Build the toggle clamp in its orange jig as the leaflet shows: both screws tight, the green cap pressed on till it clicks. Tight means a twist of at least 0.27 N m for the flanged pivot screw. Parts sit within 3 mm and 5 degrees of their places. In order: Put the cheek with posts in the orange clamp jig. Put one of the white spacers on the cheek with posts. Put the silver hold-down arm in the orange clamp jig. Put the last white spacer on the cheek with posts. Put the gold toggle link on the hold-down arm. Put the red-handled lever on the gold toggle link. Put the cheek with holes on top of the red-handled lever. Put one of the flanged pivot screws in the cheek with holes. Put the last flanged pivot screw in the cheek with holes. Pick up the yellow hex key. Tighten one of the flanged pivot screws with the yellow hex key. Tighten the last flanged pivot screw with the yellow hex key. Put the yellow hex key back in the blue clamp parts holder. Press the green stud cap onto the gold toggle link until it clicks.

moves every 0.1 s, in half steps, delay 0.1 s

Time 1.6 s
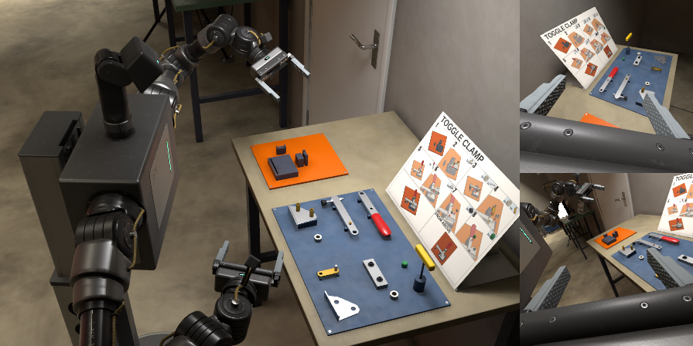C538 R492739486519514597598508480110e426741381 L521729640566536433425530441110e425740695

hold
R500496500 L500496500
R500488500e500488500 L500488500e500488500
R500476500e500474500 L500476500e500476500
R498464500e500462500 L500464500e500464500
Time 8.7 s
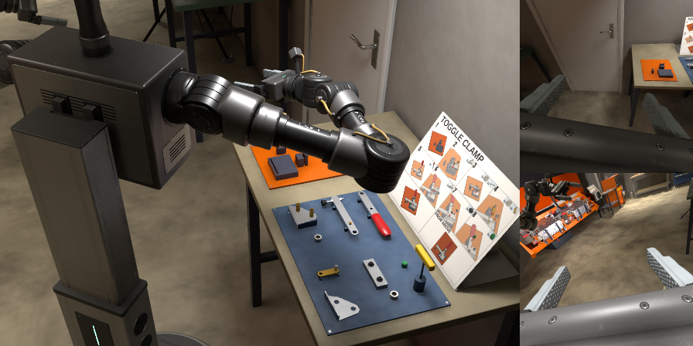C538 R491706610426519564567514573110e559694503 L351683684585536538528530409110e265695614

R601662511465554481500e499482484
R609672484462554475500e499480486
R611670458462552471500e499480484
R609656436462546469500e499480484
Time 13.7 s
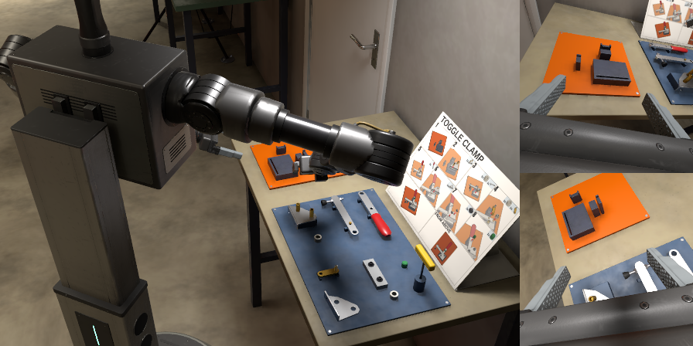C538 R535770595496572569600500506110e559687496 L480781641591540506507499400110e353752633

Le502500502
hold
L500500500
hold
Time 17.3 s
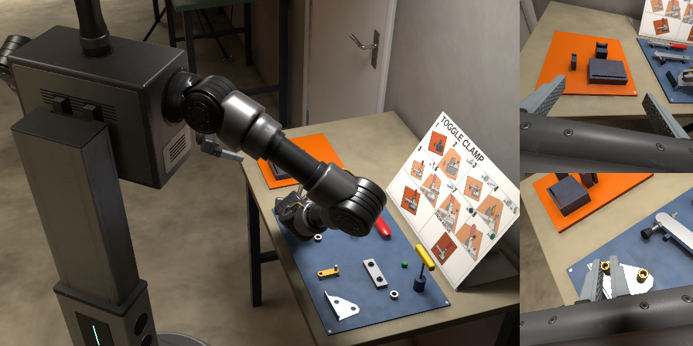C538 R522796585511563577599500485012e547715492 L481781639591541505506500400110e354752633

R500482500
R500466500
R500460506
R495464520
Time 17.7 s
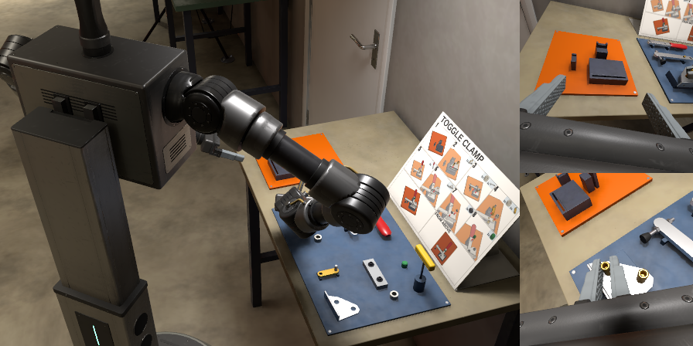C538 R522792585511563577599500485012e548713492 L481782639591541505506500400110e354752633

R491472545
R485478571e501528538
R481482593
R478486607
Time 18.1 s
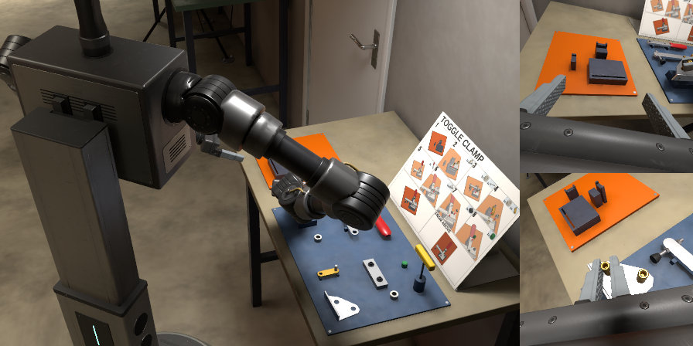C538 R520786596511563577599500485012e549714496 L481781639591541505506500400110e354752633

R476492613
R476494611
R476498611
R476500609
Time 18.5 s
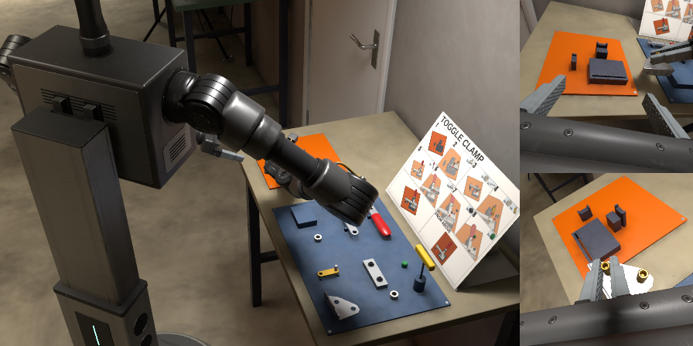C538 R515785620511563577599500485012e547726511 L481781639591541505506500400110e354752633

R479506601
R482510589
R485514563
R489516537
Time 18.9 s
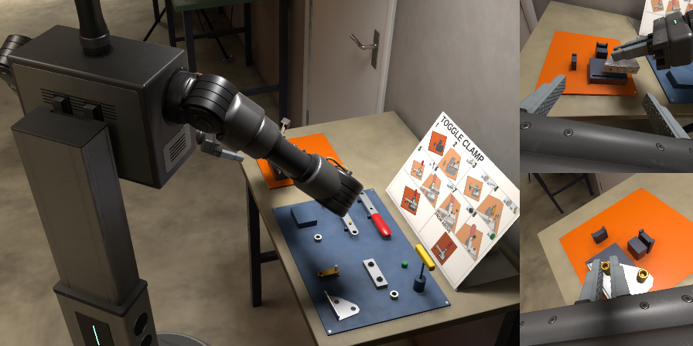C538 R511787640511563577599500485012e541735529 L481782640591541505506500400110e354752633

R495512514
hold
R500498498
hold
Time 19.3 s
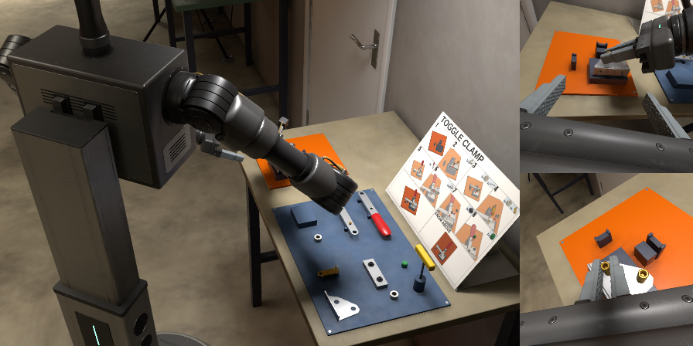C538 R510789644511563577599500485012e539738534 L481781639591541505506500400110e354752633

R500498500500500498500
R498500502496500498500
R498502502492502495500
R500504502492502497500
R500506502
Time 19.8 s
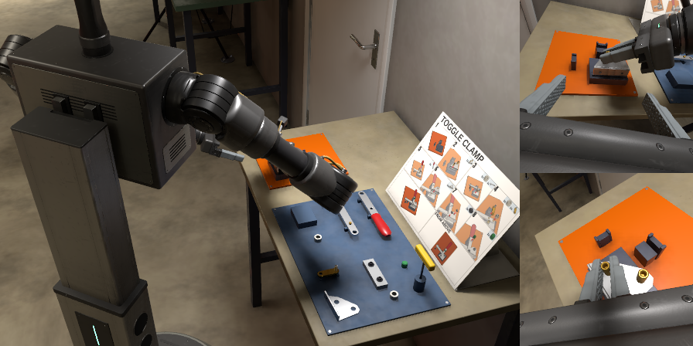C538 R510790644513565575599498485012e538738535 L481781639591541505506500400110e354752633

R502504500
R500502498
R500502498
R498502500
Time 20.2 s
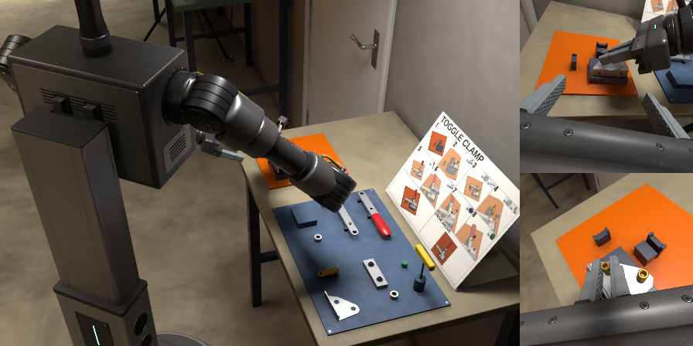C538 R510791644513566574599498484012e538738536 L481782639591541505506500400110e354752633

hold
R498502500
R500504500504500500500
R500506498506500500500
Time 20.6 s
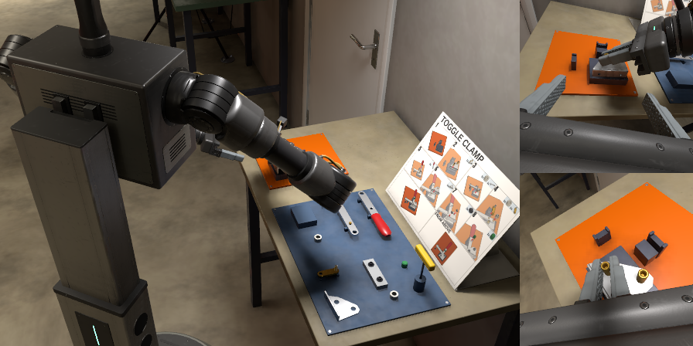C538 R510791644513566574599498484012e538738536 L481782639591541505506500400110e354752633

R500512498506500500500
R500514498504500500500
R500514498
R500514498
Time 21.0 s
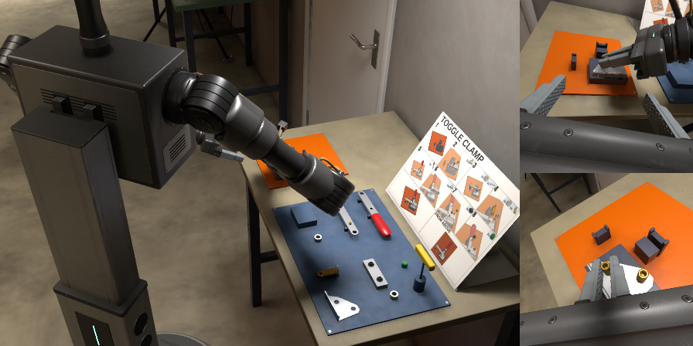C538 R510793644513563577599499484012e537740535 L481782639591541505506500400110e354752633

R500508500
hold
R500500500500500500500
hold
R500500500500500500514
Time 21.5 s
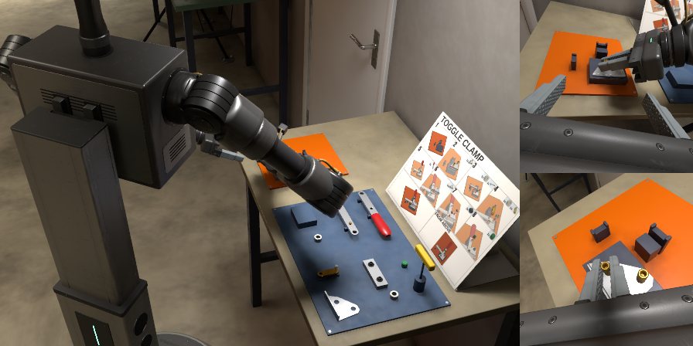C538 R510795644512563577599500484012e536740534 L481781639591541505506500400110e354752633

R500500500500500500509
hold
hold
hold
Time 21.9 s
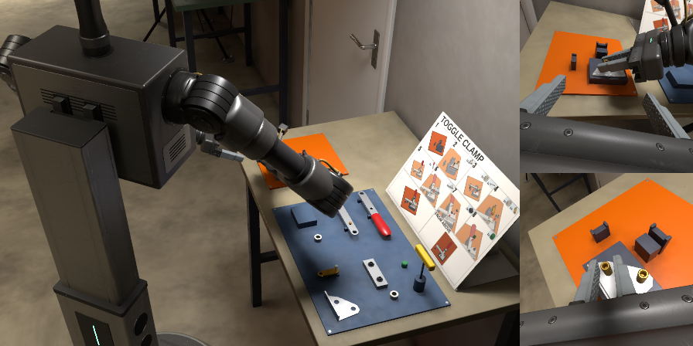C538 R510795644512563577599500484021e536740534 L481781639591541505506500400110e354752633

hold
R498498498
R498484494
R499470488
R501468482500502500500
R506474474500504500500
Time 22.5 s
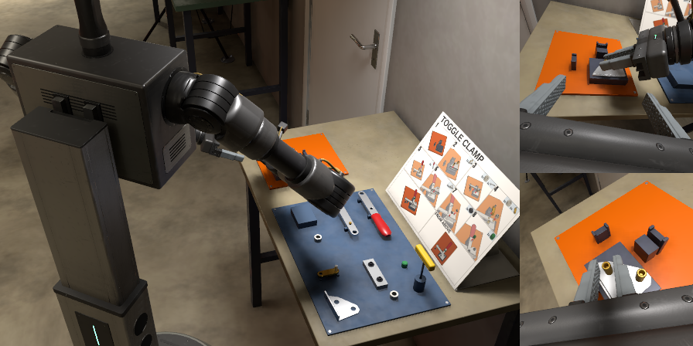C538 R510792643512563577599500484021e537739533 L481782639591541505506500400110e354752633

R515482459500508500500
R528488442500514500500
R538492420502518500500
R545494407502520498500
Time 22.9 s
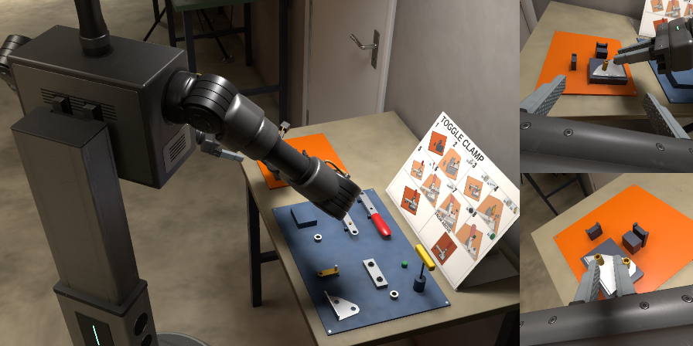C538 R513788634517563576598500479021e540736526 L481782640591541505506500400110e354752633

R549498399502522498500
R549500401502522500513
R549500401500522500500
R551500401500522498500
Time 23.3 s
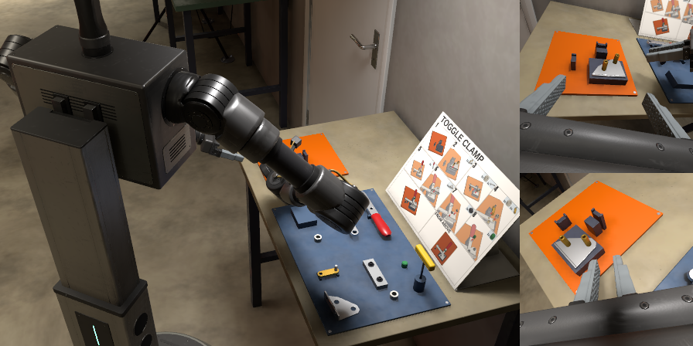C538 R523787614528562573593500464021e542732510 L481781639591541505506500400110e354752633

R551502399502524498500
R551502401502524498500
R551502397500524498500e506462450
R551502399500522498500
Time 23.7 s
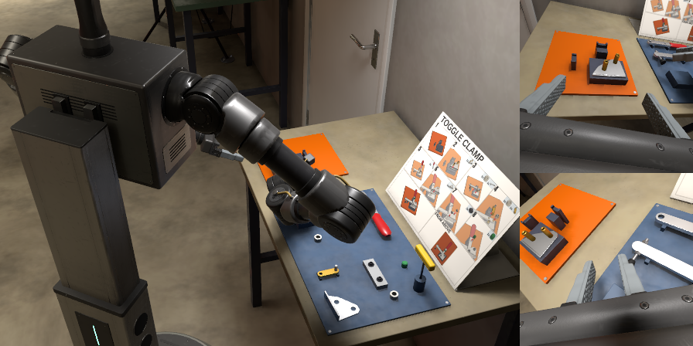C538 R533787593540562568586500449034e543725496 L481781639591541505506500400110e354752633

R551504399502522498500
R551506399502524498500
R549506399500524498500
R549504399500522498500
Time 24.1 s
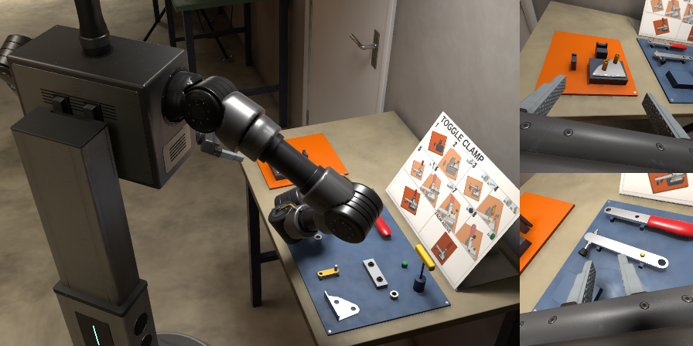C538 R544788572551561561577500436034e545715487 L481782639591541505506500400110e354752633

R551504397500522498500
R551506399500522498500
R551508397500524498500
R549508399500524498500
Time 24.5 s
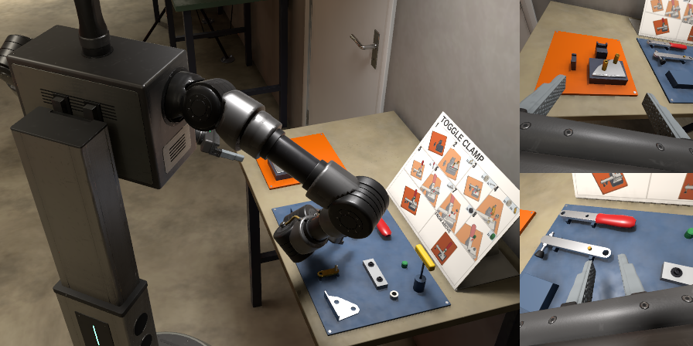C538 R555789550560560553566500425034e546706482 L481781639591541505506500400110e354752633

R549506401500522498500
R549508401500522500500
R551510399500522500500
R549512401500522498500
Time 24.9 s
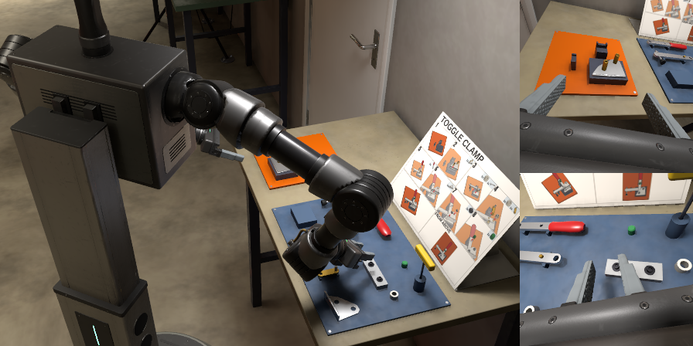C538 R565790529568560543553500415034e547700480 L481781639591541505506500400110e354752633

R546512411500520498500
R540512423500518498500
R532512444498514500500
R521514465498510500500
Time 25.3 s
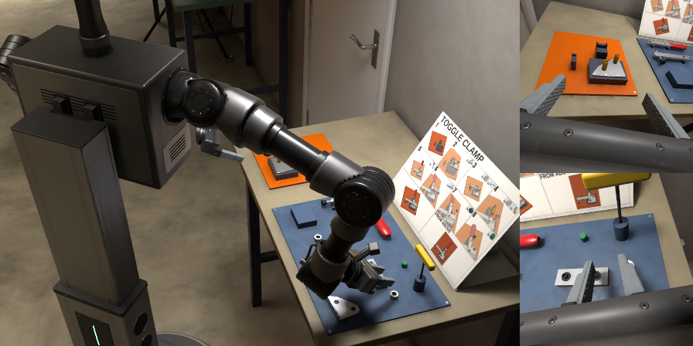C538 R575793510574559533541500409034e547697479 L481781639591541505506500400110e354752633

R511508483
R502504494500502500500
hold
hold
